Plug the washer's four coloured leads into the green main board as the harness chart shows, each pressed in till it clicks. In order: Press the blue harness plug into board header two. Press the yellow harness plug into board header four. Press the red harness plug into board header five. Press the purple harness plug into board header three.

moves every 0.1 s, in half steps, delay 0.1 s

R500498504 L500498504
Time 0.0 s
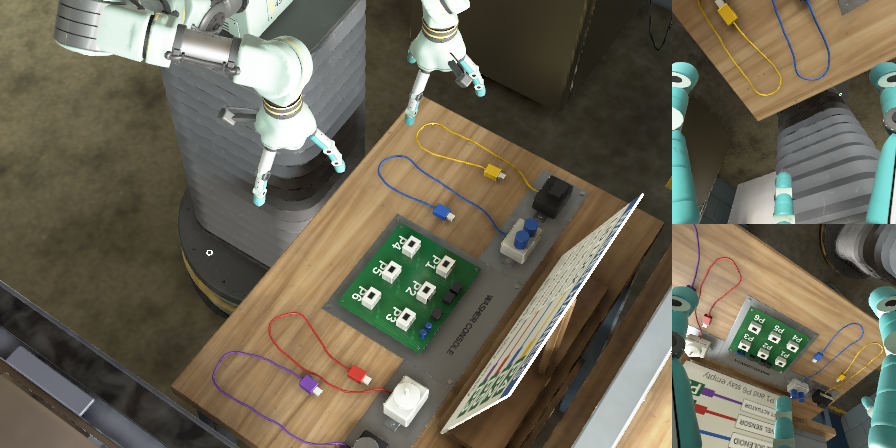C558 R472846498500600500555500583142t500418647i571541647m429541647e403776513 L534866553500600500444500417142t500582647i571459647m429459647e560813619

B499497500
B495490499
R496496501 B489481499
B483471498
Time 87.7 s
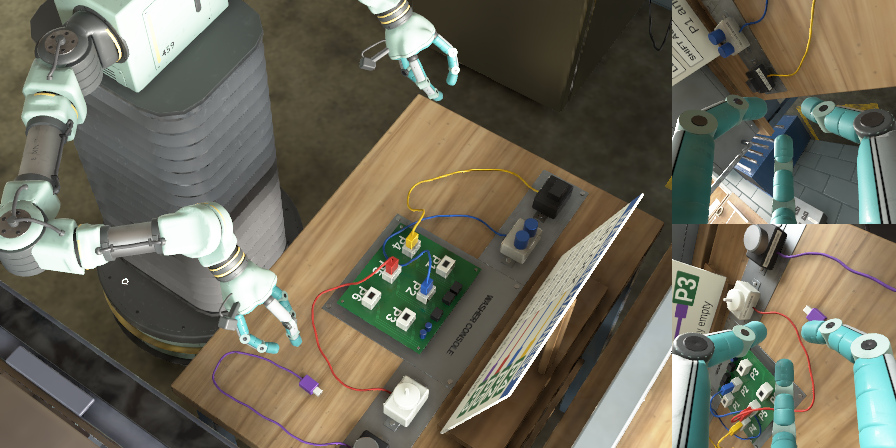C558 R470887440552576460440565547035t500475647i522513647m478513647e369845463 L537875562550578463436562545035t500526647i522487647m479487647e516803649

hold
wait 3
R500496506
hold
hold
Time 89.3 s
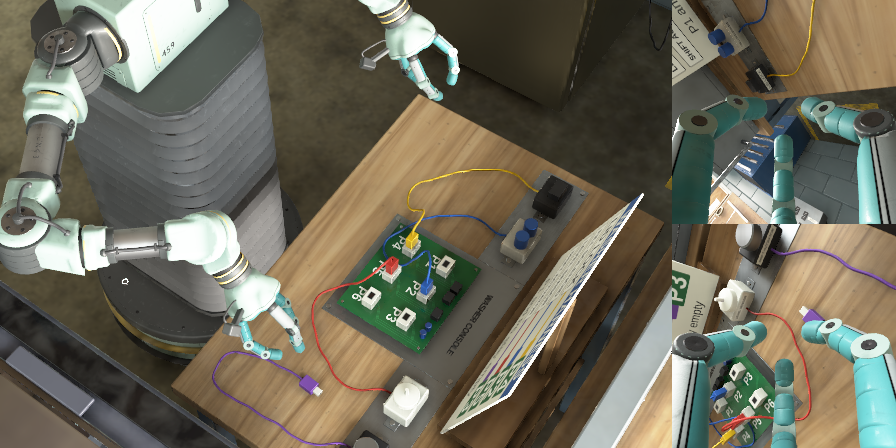C558 R471893440552575459440566546035t500475647i522513647m478513647e369843463 L537875562550578463436562545035t500526647i522487647m479487647e515803649

R497574503500500500500e522490500
R491568504e515486501
R489558504502498499500e515488501
R487546505e515492501
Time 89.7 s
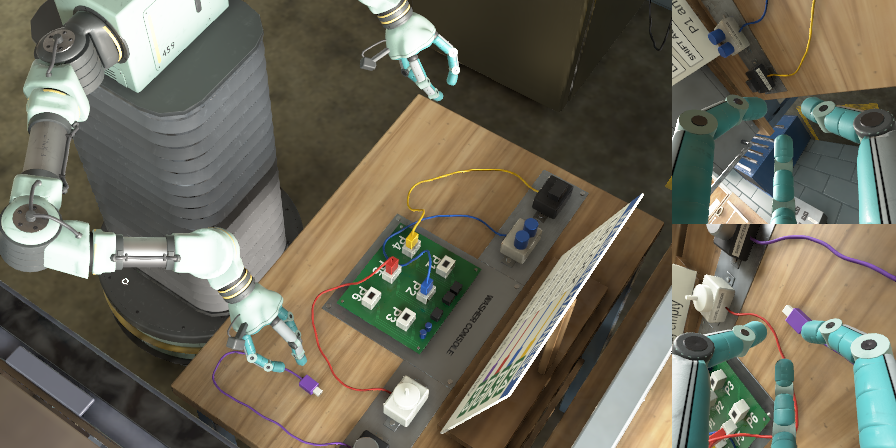C558 R471906440552575459441566546035t500475647i522513647m478513647e372842463 L537875562550578463436562545035t500526647i522487647m479487647e515803649

R491530504e511496500
hold
hold
hold
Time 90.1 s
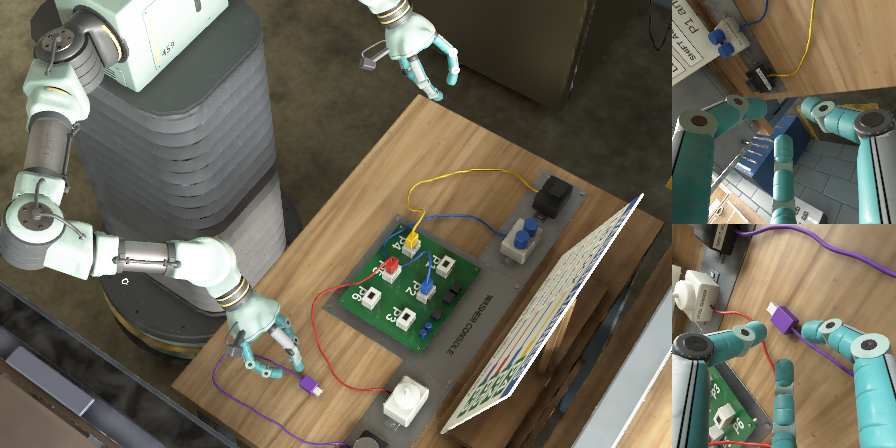C558 R469911440552575460441566546035t500475647i522513647m478513647e373840463 L537875562550578463436562545035t500526647i522487647m479487647e516803649

hold
R507506497497502499500
R519516493496504495500
R529524487492506490500
R533526485491508487500
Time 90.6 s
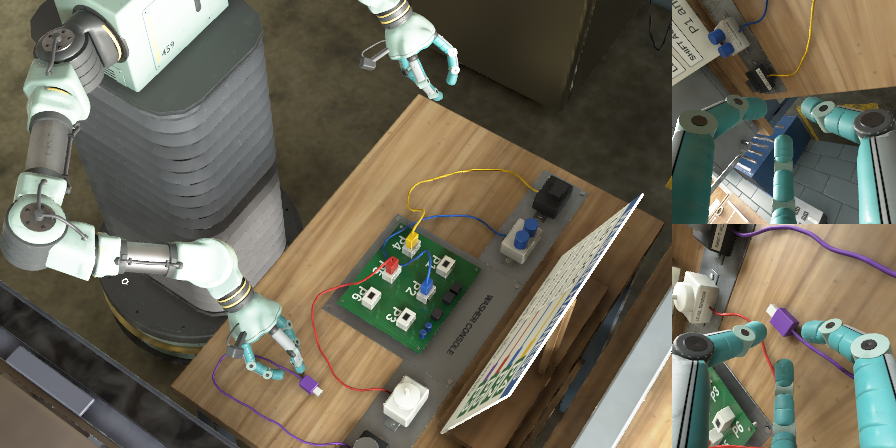C558 R471913440552574458442567546035t500475647i522513647m478513647e374841463 L537875562550578463436562545035t500526647i522487647m479487647e516803649

R530528484491506488500
R524526484
R517520487497502497500
R512514491
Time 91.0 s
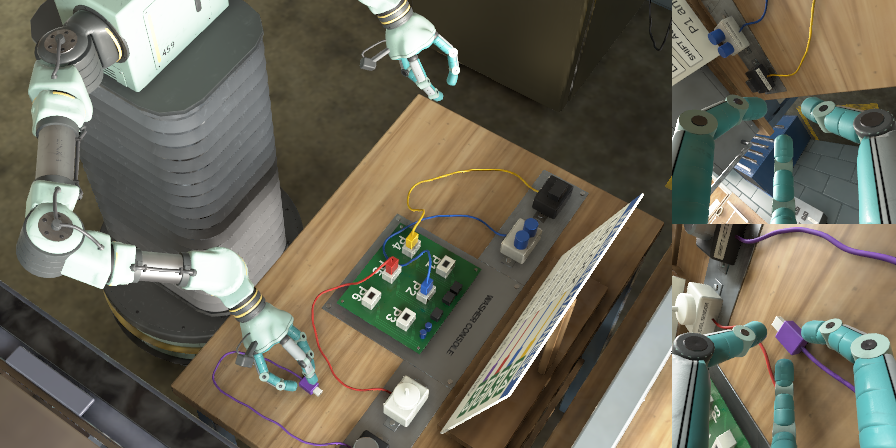C558 R476918436555569453447572545035t500475647i522513647m478513647e379847463 L537876562550578463436562545035t500526647i522487647m479487647e516803649

R506508498
hold
R501500502
Ri499501500
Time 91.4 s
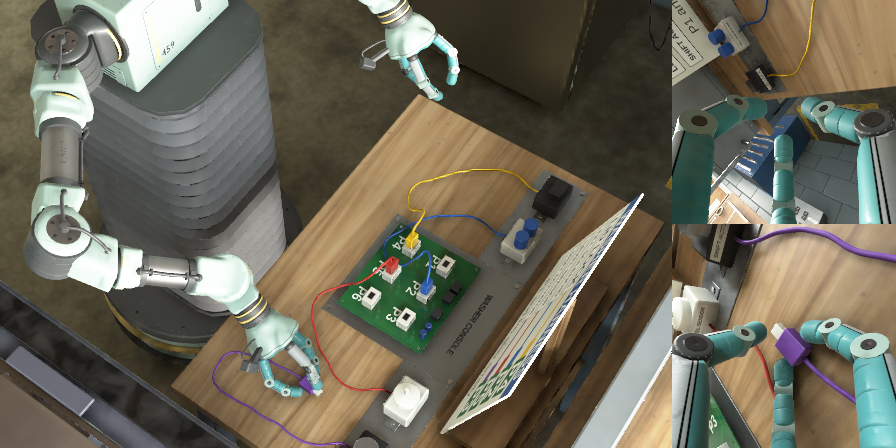C558 R478920435555569453448573545034t500475647i522512646m479512646e381849463 L537875562550578463436562545035t500526647i522487647m479487647e516803649

hold
Rt500505500i496499500m503499500
R499500503t500512500i490495500m510495500
Rt500506498i493497498m507496498
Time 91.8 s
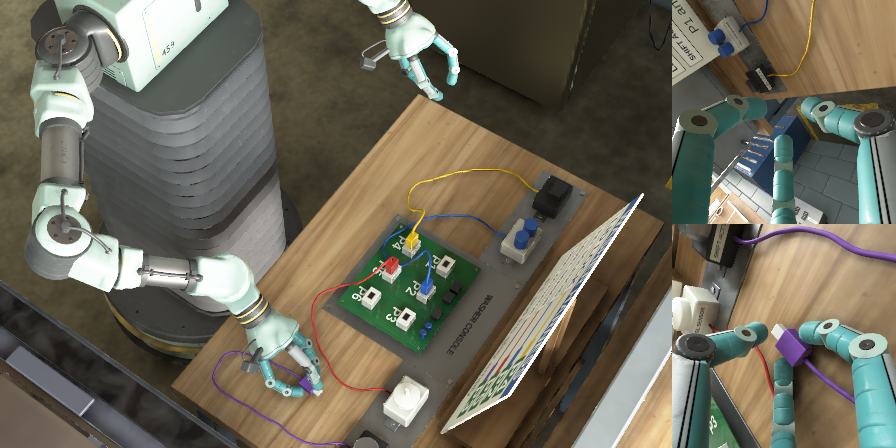C558 R478920435555569453448573545029t500478647i520511646m480511646e381849463 L537875562550578463436562545035t500526647i522487647m479487647e516803649

R501500502t500513494i483491491m517490491
Rt500518489i474486482m526486482
Rt500518489i472486480m528487480
Rt500510494i472490482
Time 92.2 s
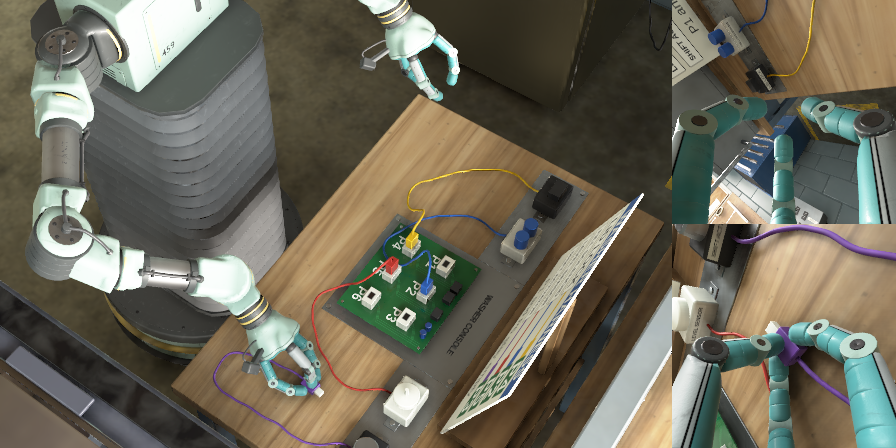C558 R478920435555569453448573545011t500493641i516504644m484503645e381849463 L537876562550578463436562545035t500526647i522487647m479487647e516803649

Rt500507496
Rm528490481
hold
Ri472491481
Rm529491481
Ri471491481
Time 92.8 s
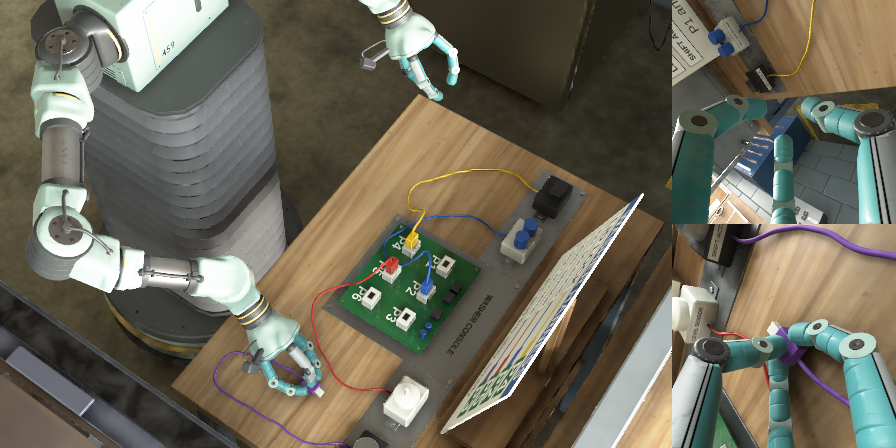C558 R478920435555569453448573545010t500494640i516504644m484503644e381849463 L537875562550578463436562545035t500526647i522487647m479487647e516803649

R499494503t500506497
R499478503498498501500
R501458504493492505500i471492481e506470500 Le500502496
R507440508484478515500e511450502
R513430512473464525500m529492481e521436505
